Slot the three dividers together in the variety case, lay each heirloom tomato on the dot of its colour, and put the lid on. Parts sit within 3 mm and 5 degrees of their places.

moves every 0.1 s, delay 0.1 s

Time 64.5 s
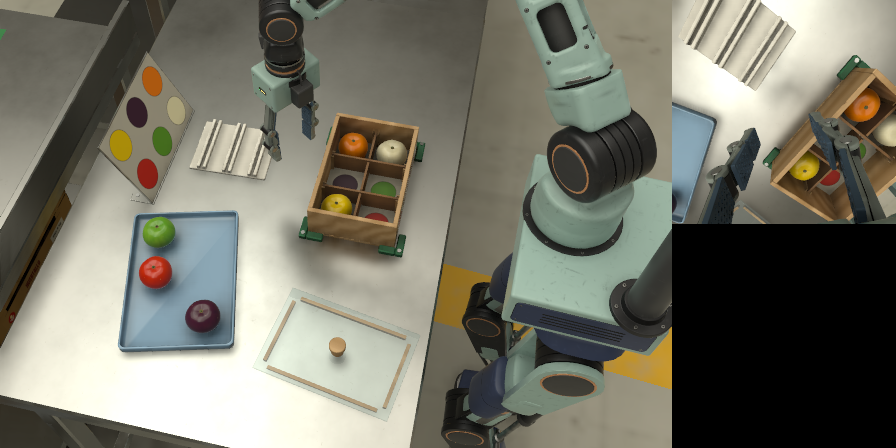C557 R476758466501600500575499566064e551639467

R452502473500493501500
R452502474500492501500
R451503473500492501500
R452503474500493501500
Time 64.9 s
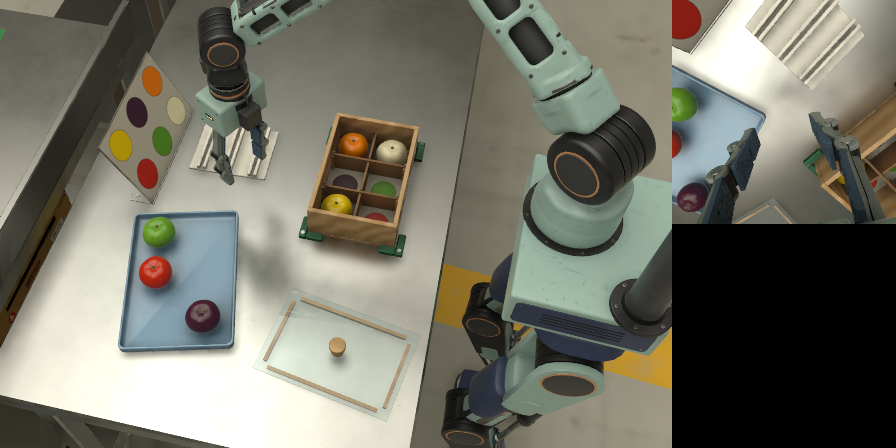C557 R452759453501600500566499575064e531651462

R453502474500493501500
R452502474500493501500
R453503474500493501500
R455508475500493501500
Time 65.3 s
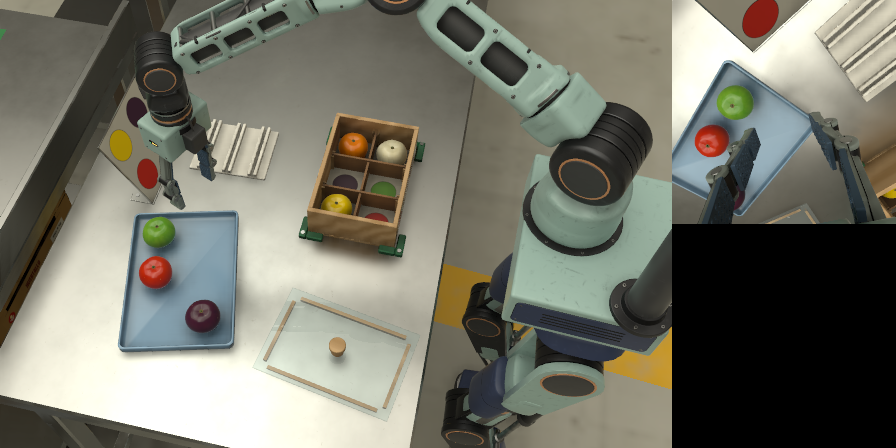C557 R432760442501600500558500582064e515665451

R460513478500494501500
R473518486500496501500
R486519494
R495511500
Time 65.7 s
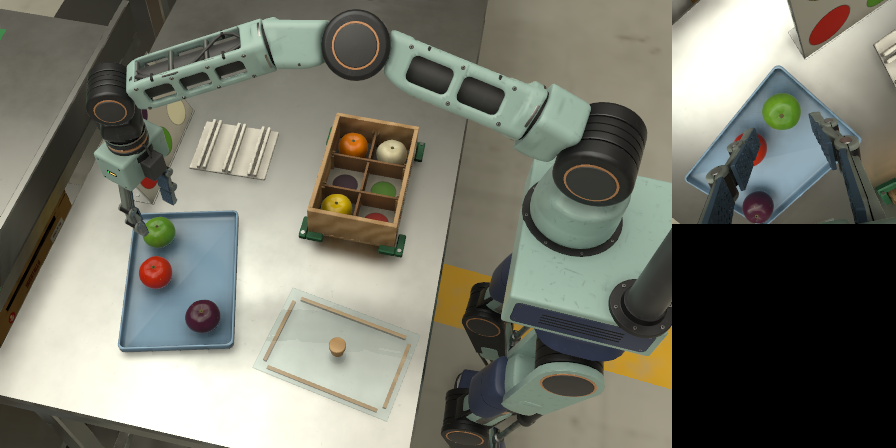C557 R420767435501600500552500585064e505680441

hold
hold
R500500500
R500502500
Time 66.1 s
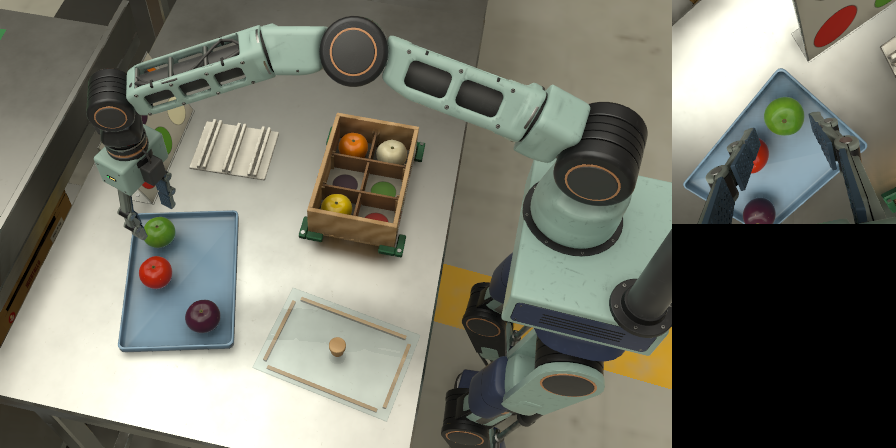C557 R419768435500600500552500585064e505680441

R500509501
R500516502
R500519501
R499517500
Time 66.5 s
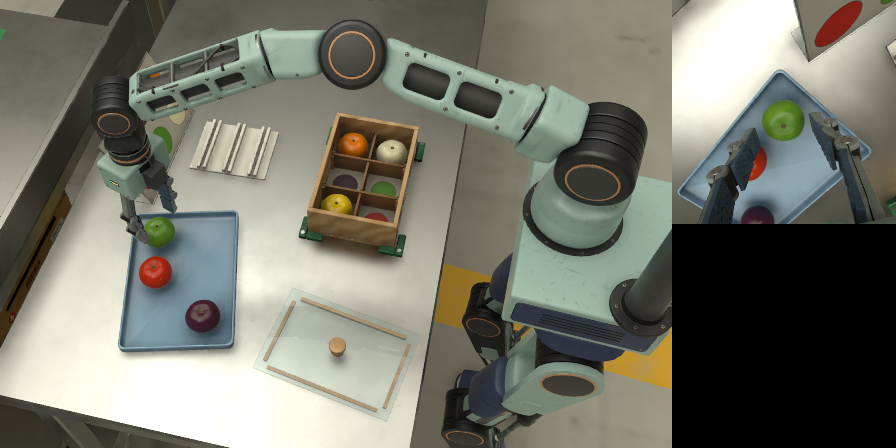C557 R419772436500600500553500585064e505682441

R500510500
hold
hold
R500500500500500500481
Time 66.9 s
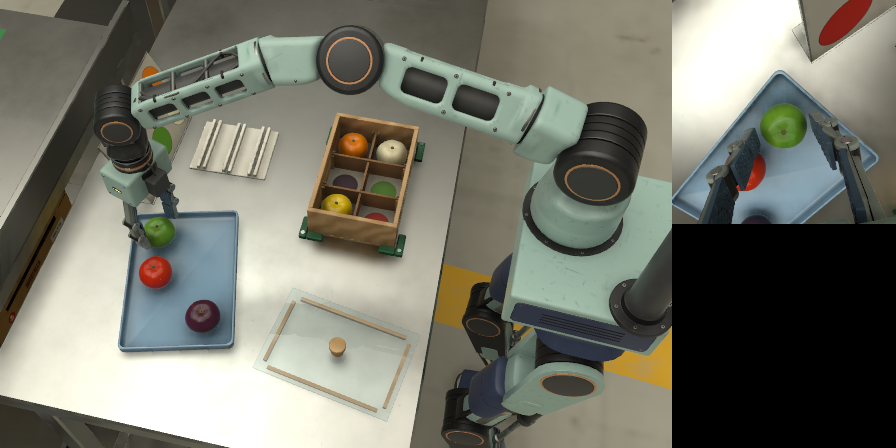C557 R419776435500600500552500585064e504684441

hold
R500500500
hold
hold
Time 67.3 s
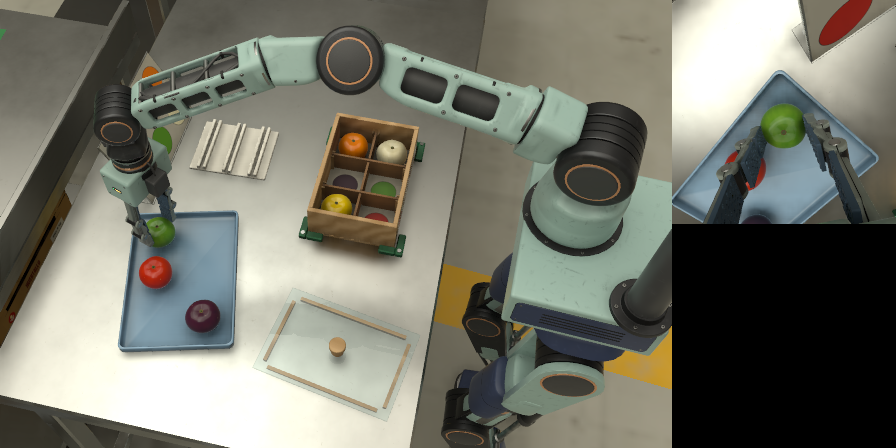C557 R419776435500600500552500585048e504684441

hold
R500494500500500500497
R500486500
R501473500e505487504
R505462501500502500500
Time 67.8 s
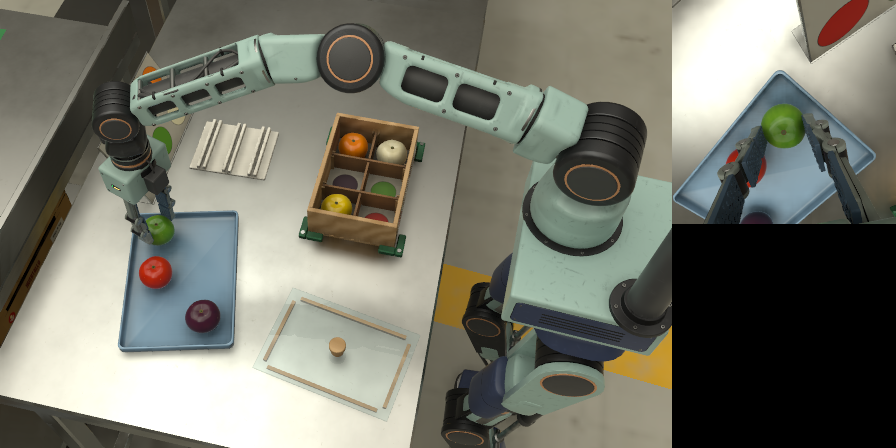C557 R419773435500600500552500585047e504683441

R515457504500504500500
R526459507500506500500
R538471510500507500500
R546485512500507499500
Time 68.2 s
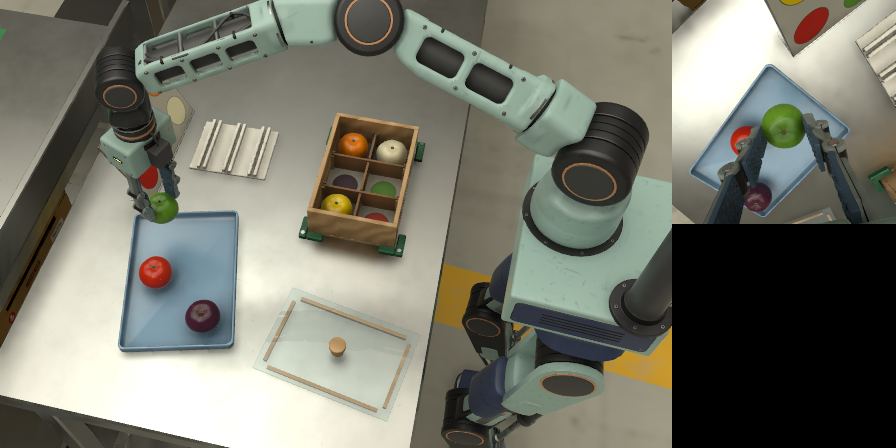C557 R425756437500600500557500582047e511668447

R552495513500507499500
R552498513499506499500
R552499513499506499500
R552500513500506499500e537472514
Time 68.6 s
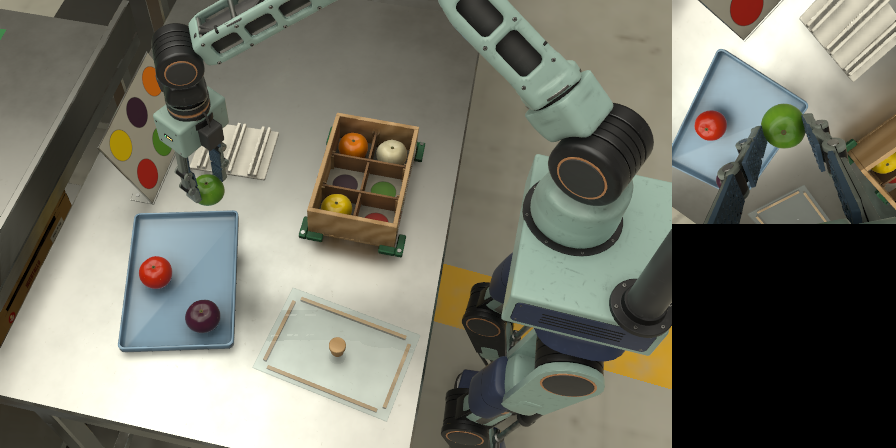C557 R447753442499600500565500576047e527650456

R552500513500506499500e537475510
R552500514500506499500
R552500513499506499500
R552499513499506499500
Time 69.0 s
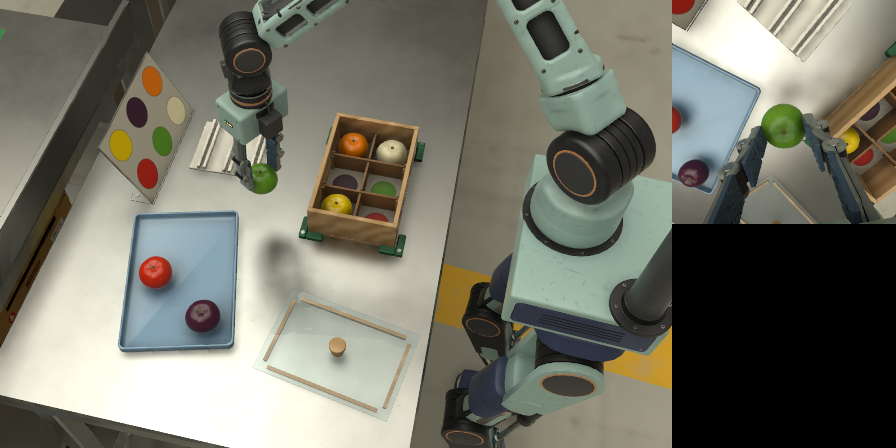C557 R472753449499600500573500569047e549635460

R552500514500506499500
R552500514500506499500
R552499513500506499500
R552500514500506499500
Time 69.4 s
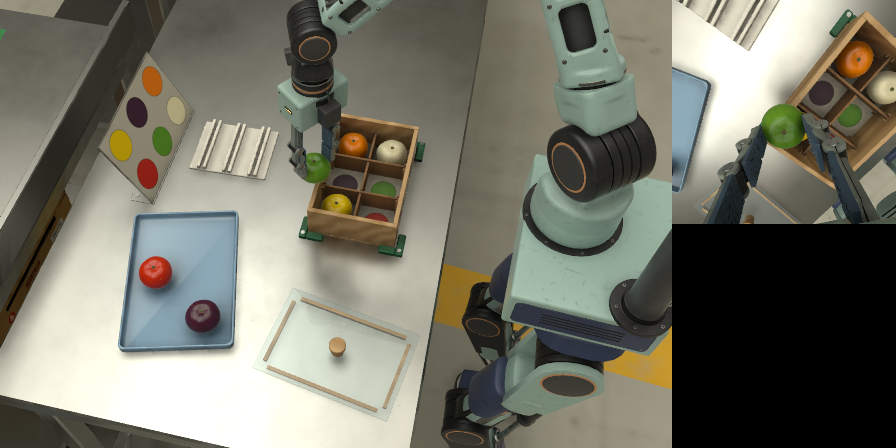C557 R495753455499600500579501562047e565625456

R551501513500506499500
R547504513500506499500
R536513510500504499500
R523523506500503499500
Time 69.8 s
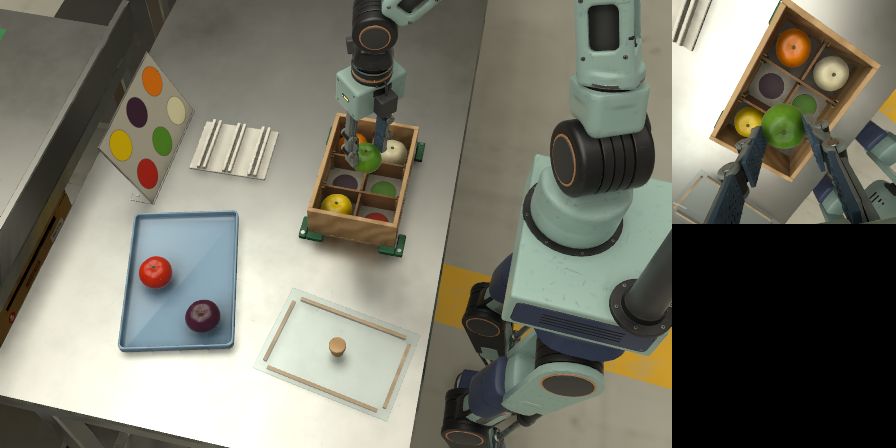C557 R514754460499600500583501555047e575620451

R510527503
R503525501
R500516500
hold
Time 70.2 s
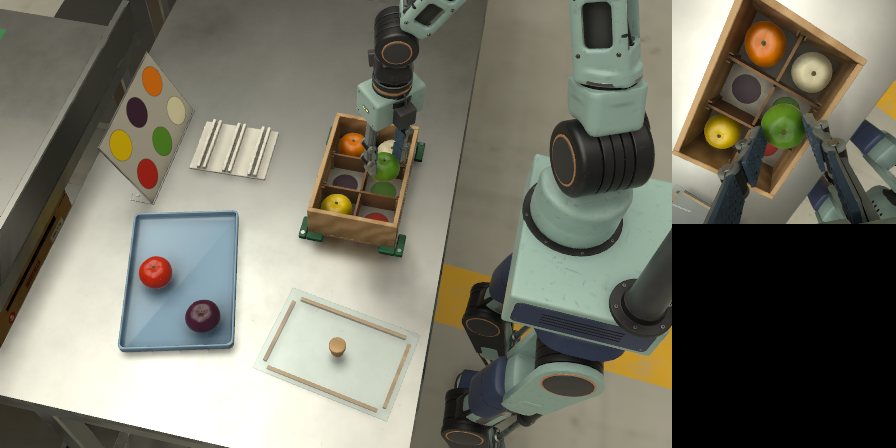C557 R521765461500600500585500553047e571624457

hold
hold
R501503500
R502507499
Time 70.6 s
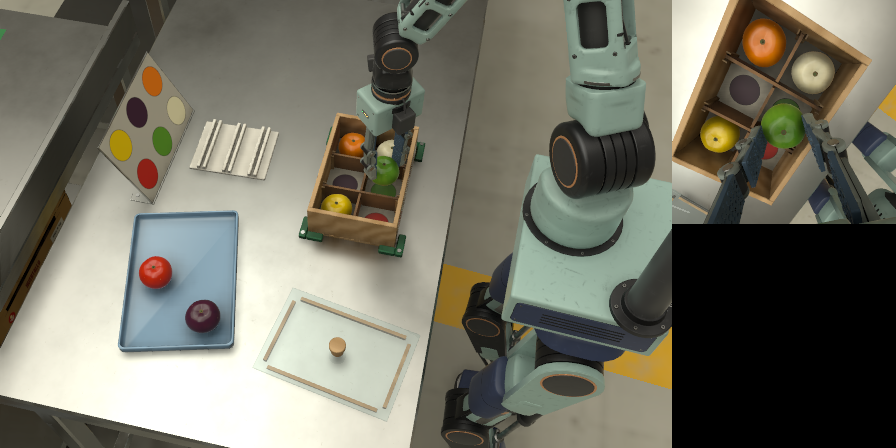C557 R520766461500600500585500553047e571624457

R503513499
R502518499
R501518500
R501513500
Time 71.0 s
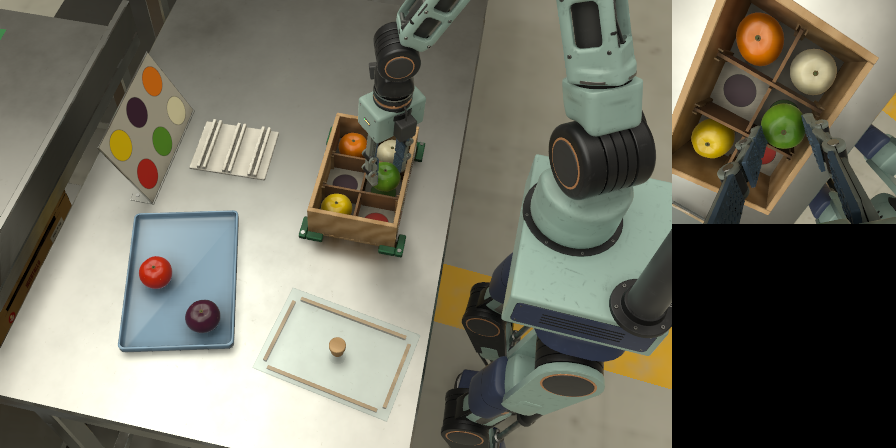C557 R521771461500600500585500553047e567626459

R500509500
R500506500
R500503501
hold
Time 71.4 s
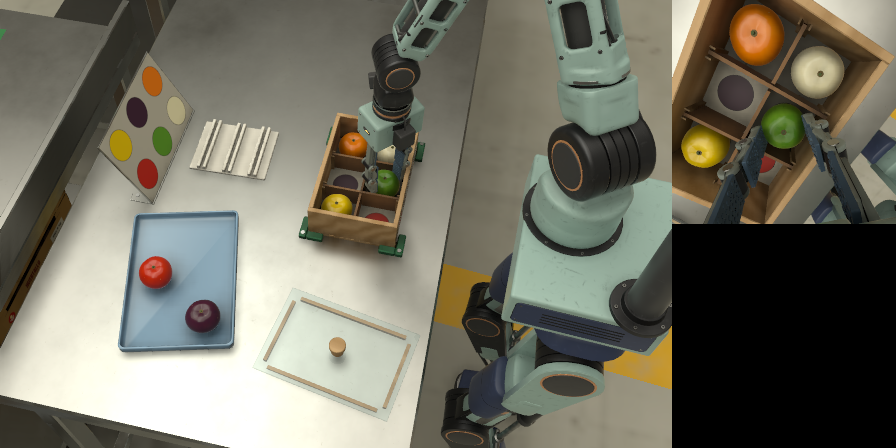C557 R521776461500600500585500553047e564629461

hold
R500500500500500500503
hold
hold
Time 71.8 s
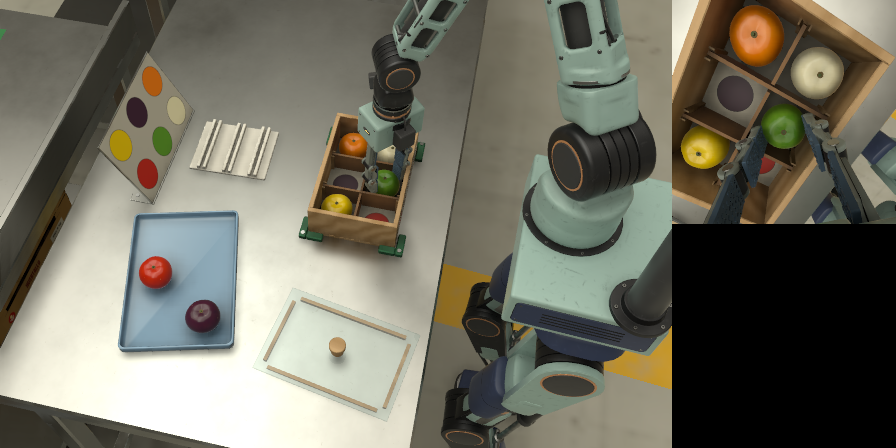C557 R521776461500600500585500553049e564629462

hold
hold
hold
R500497500
